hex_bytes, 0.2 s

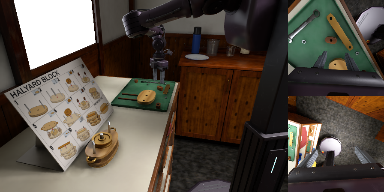R 559 130 1268, 0 100 0, 98 0 18, 110. L 84 429 1138, 1 100 0, 58 0 -82, 52. Base. Camera 1371, 0 42 91, 100 0 0

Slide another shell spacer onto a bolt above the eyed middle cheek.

8058068028008008000009247468678137FA8A8869800800800
